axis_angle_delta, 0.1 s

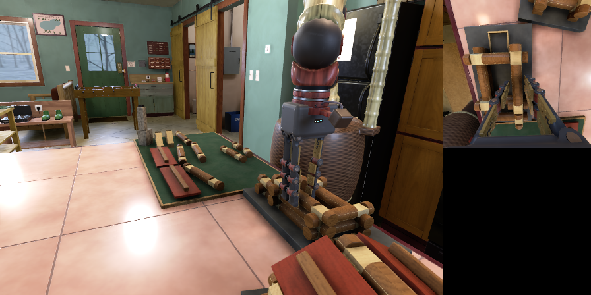R 627 286 90, 0 0 -100, 92 -38 -1, 36. Camera 1075 524 331, -66 -69 -30, -73 68 1

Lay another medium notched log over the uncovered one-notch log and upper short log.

position: 0.0 -0.2 1.4; gripper: 3.9
